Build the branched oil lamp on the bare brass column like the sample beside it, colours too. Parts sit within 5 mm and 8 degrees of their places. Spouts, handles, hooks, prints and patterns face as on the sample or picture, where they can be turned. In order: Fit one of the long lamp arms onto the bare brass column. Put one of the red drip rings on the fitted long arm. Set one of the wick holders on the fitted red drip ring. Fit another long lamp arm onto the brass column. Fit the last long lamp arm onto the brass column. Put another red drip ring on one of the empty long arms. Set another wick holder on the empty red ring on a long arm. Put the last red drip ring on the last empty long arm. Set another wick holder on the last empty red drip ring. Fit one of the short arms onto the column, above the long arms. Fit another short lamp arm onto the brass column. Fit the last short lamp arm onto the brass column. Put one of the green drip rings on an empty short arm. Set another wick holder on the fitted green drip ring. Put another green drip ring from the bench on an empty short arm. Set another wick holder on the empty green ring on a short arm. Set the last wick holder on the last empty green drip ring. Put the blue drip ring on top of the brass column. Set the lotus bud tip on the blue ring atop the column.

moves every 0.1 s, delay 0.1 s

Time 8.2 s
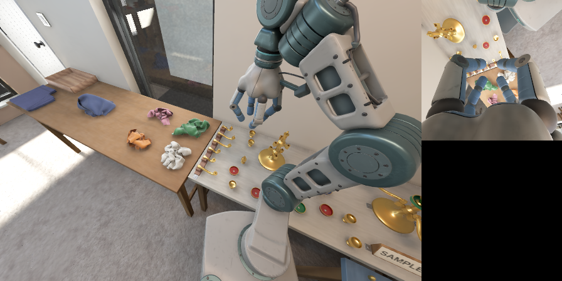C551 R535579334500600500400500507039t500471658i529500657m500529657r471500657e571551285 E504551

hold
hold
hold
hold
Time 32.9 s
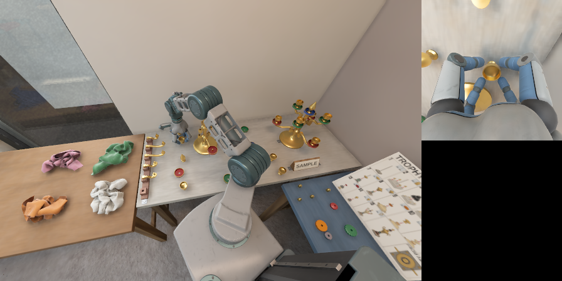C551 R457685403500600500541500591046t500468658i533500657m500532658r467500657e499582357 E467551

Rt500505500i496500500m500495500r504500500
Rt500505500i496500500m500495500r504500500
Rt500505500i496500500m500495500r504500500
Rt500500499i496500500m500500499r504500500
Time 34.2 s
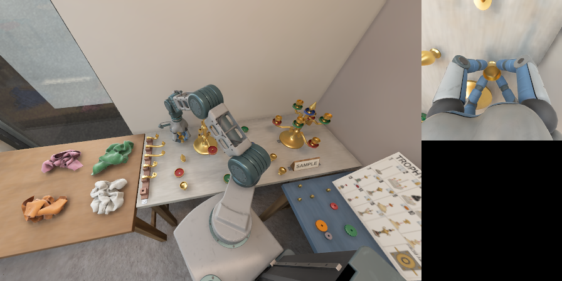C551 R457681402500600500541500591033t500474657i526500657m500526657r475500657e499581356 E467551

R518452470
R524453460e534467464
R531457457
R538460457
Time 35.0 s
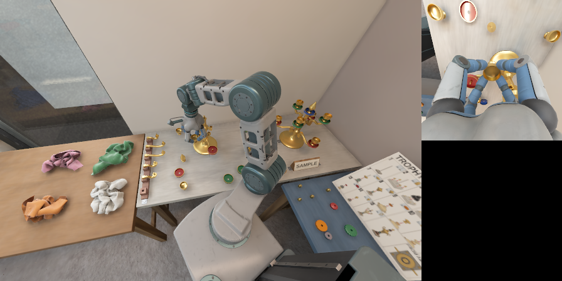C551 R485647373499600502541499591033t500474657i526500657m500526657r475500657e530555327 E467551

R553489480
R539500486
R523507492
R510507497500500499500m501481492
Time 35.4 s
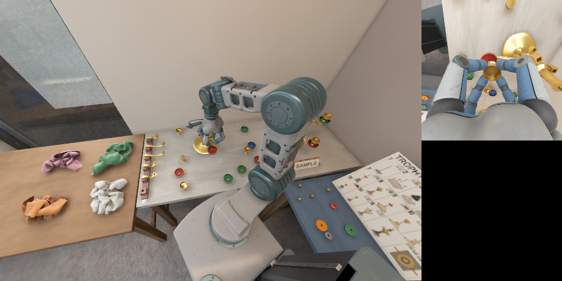C551 R505644366499600502541499591033t500474657i526500657m500526657r475500657e546551312 E467551

R503504499
hold
hold
R500500500
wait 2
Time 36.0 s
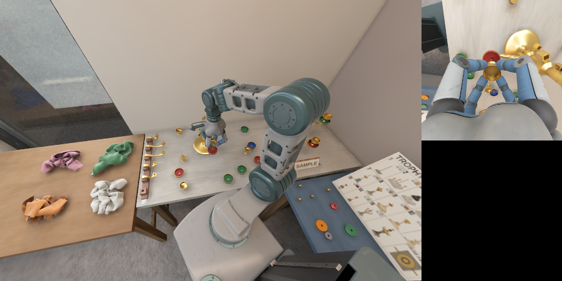C551 R507646365500600502541498591033t500474657i526500657m500526657r475500657e547551311 E467551

R500506500
R499513499
R499515499
R500514499500500501500
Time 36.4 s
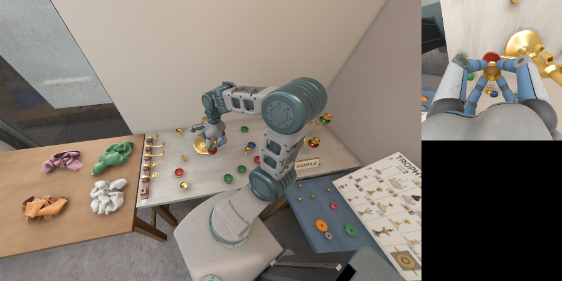C551 R506649365500600502541498591033t500474657i526500657m500526658r475500657e546551312 E467551

R500511500m501480491
R500509500m501480491
R500509500m501480491
R500508500m501481491
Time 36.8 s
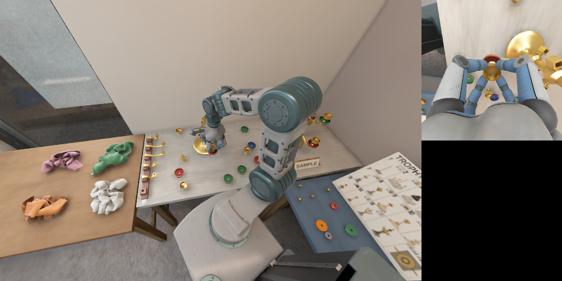C551 R506654365499600502541499591033t500474657i526500657m500526657r475500657e545552314 E467551

R500504500m501481491
R500501500m501481491
Rm501481492
Rm501481492
Rm501481492
Rm501481492
Rt500509496i486500494m501485494r513500494
Rt500503499i495500498m500495498r504500498
Rt500499500i501500500m500501500r499500500
Rt500497500i503500500m500503500r497500500
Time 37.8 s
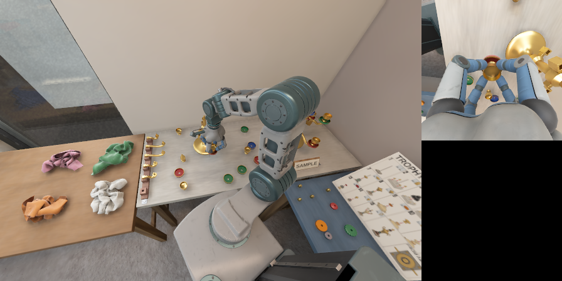C551 R506656365499600502541499591035t500473658i527500657m500527658r474500657e544552315 E467551

Rt500495500i505500500m500505500r495500500
Rt500492500i508500500m500508500r492500500
Rt500494500i505500500m500506500r494500500
Rt500497500m500503500
R500499500
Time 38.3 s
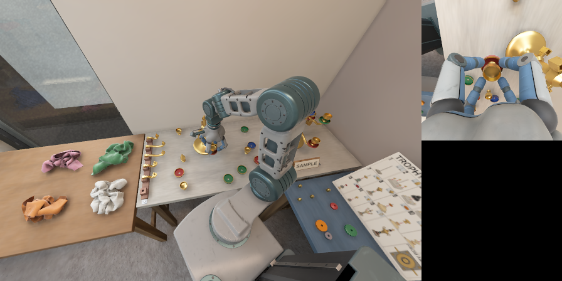C551 R506656365499600502541499591050t500465658i534500657m500534658r467500657e544552315 E467551

R500492500
R498484501500499500500
R490481501500492500500
R480484502500483500500
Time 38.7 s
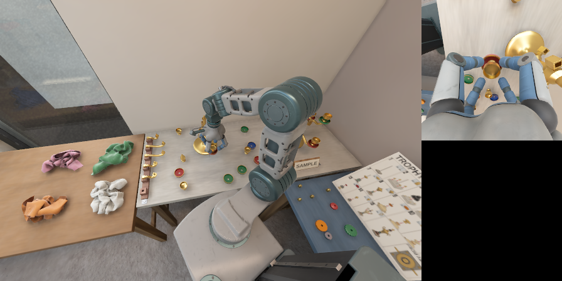C551 R506653365499600502541498591051t500465658i534500657m500535658r465500657e545552314 E467551

R467490503500473499500
R460495503500464499500
R458499503500460500500
R461501503500460500500e477506516
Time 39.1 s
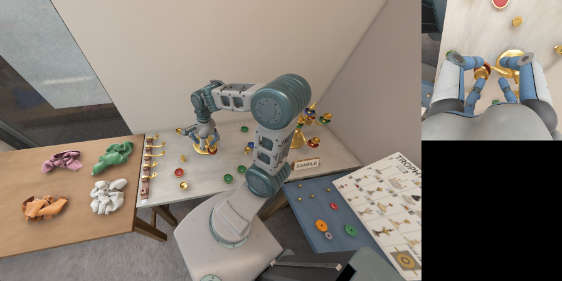C551 R494648366499600502504498600051t500465658i534500657m500535658r465500657e540552317 E467551

R464502503501460500500e477507515
R465502503501460500500e478507514
R466502503501460500500e478507513
R467503503501460500500
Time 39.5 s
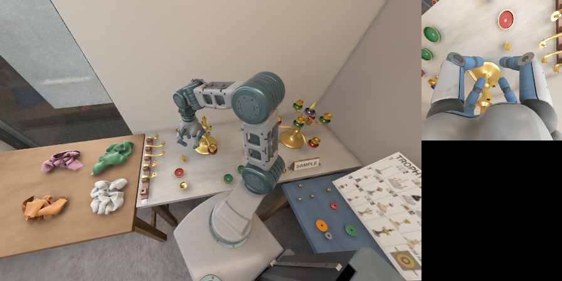C551 R478648367498600501447498585051t500465658i534500657m500535658r465500657e530555324 E467551

R467503502501460500500
R467503502501460501500
R467503503501460501500
R468503503502460501500
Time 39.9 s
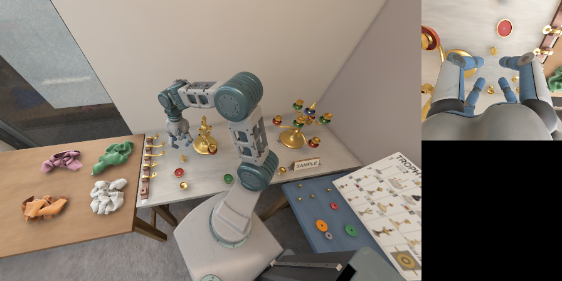C551 R463649368498600501409498540051t500465658i534500657m500535658r465500657e520557329 E467551

R467503503502460501500
R466504503502460501500
R464505503502460502500
R462505503502460502500e474515510
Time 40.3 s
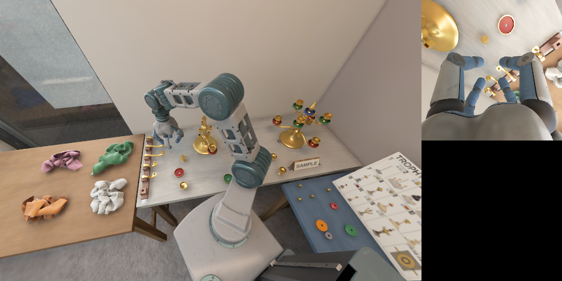C551 R449651370496600501402496482051t500465658i534500657m500535658r465500657e509560333 E467551

R460506503502461502500
R460508503501462503500
R466509503501470503500
R476509502501480502500
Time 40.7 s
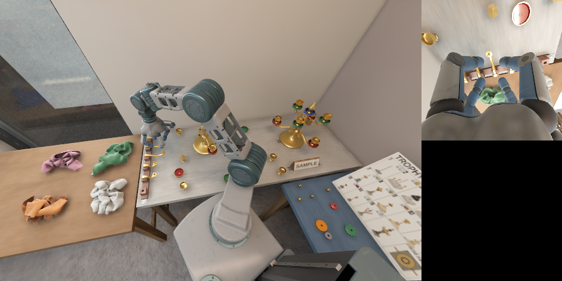C551 R432654371493600499428494430051t500465658i534500657m500535658r465500657e497567338 E467551

R489507501501491501500
R497506501500497501500
hold
hold
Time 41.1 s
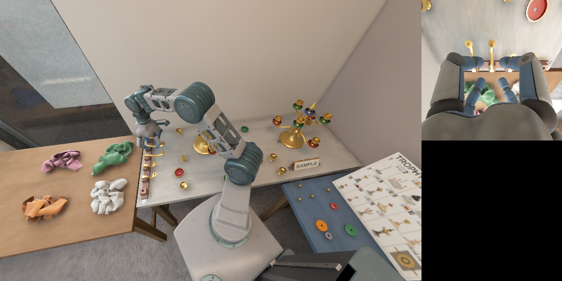C551 R426657372492600499443494418051t500465658i534500657m500535658r465500657e492570340 E467551

R500500499
hold
R500500500
hold
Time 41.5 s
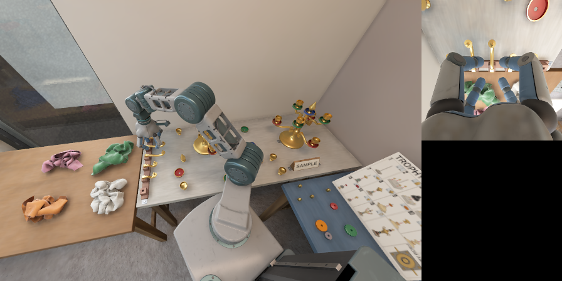C551 R426657372491600498443494418051t500465658i534500657m500535658r465500657e492570340 E467551

hold
R500509500t500505500i496500501m500494500r504500501
R500521500
R500534500t500505500i495500500r504500500
R500542499t500503500i496500499m500496499r504500499
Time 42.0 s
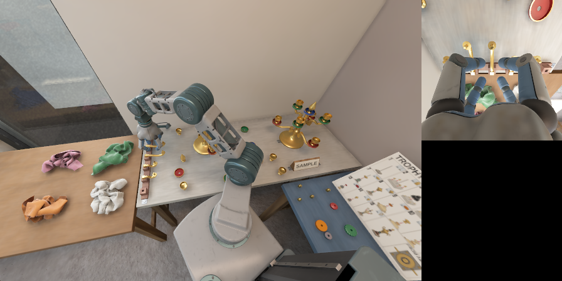C551 R426663372491600498443494418042t500469658i531500658m500530658r469500658e491572341 E467551

R500544499t500506498i490500497m500490497r510500497
R500541500t500501500i499500500m500499500r501500500
R500531501m500502501
R500520500t500497501
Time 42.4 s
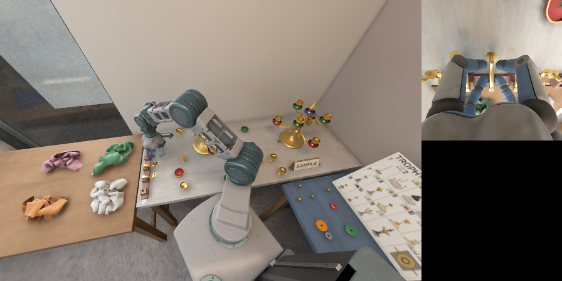C551 R426681372491600498443494418033t500473657i526500657m500525657r474500657e486578343 E467551

R500509500
Rt500499500
R500500500m500501500
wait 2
Rt500505500i495500500m500495500r505500500
hold
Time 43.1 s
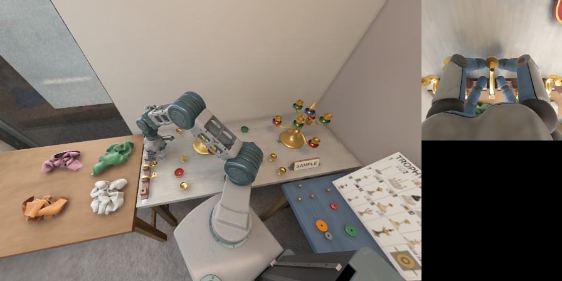C551 R425685372491600498443494418039t500471657i528500657m500529658r471500657e485580344 E467551

Rt500505500i495500500m500495500r505500500
Rt500505500i495500500m500495500r505500500
Rt500505500i495500500m500495500r505500500
Rt500505500i495500500m500494500r505500500
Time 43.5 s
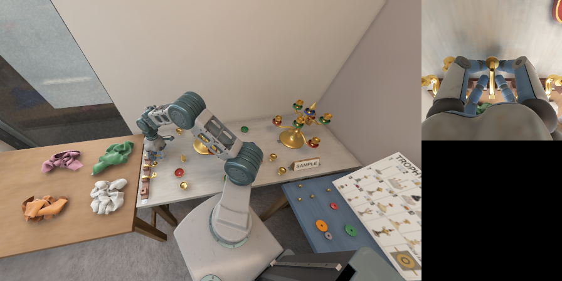C551 R425685372491600498443494418027t500477658i523500658m500523658r477500657e485580344 E467551

Rt500501500i499500500m500499500r505500500
Rt500503498i495500497m500495497r504500498
Rt500509496i486500493m500486493r512500494
Rt500513493i479500489m500479489r519500489
R500496500t500513493i479500489m500479489r520500489e503502499
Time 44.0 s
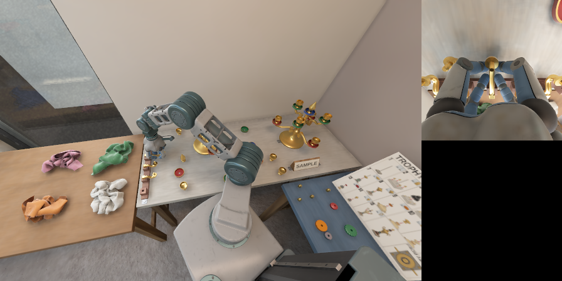C551 R426685372491600498443494418020t500481657i520500657m500520657r481500657e485580344 E467551

R500489500
R501481500500503500500
R501475501500508499500
R506473504500518499500m500480489r518500490
